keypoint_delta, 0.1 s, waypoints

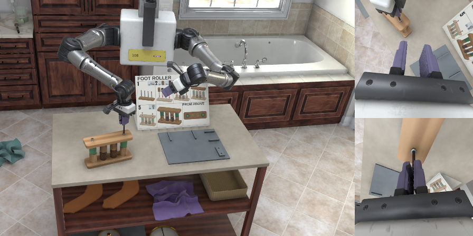R -163 1065 1588, -1 100 0, -80 0 60, 6. L 30 900 1610, -71 68 18, 41 19 89, 26. Base. Camera 1281, 5 54 84, 100 -9 0

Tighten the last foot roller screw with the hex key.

R500499500496499504504499495 L499500500500500499500500499 B500499500
